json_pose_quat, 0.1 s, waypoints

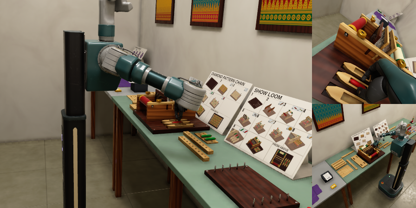R 444 13 861, -6 0 -100, 3 100 0, 8, tips 15 30 124, 15 64 125, 7 44 69, -10 41 62, -21 39 58. Base. Camera -245 -1470 1348, 34 91 -25, 94 -34 5
{"arm": {"position": [0.444, 0.013, 0.861], "rotation": [0.030, -0.016, -0.999, -0.002], "gripper": 0.008, "thumb": [0.015, 0.030, 0.124], "index": [0.015, 0.064, 0.125], "middle": [0.007, 0.044, 0.069], "ring": [-0.010, 0.041, 0.062], "little": [-0.021, 0.039, 0.058]}, "base": [0.000, 0.000, 0.000]}

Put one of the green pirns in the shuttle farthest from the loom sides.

{"arm": {"position": [0.453, -0.007, 0.878], "index": [0.015, 0.063, 0.125], "middle": [0.007, 0.043, 0.069], "ring": [-0.010, 0.041, 0.064], "little": [-0.021, 0.039, 0.059]}}
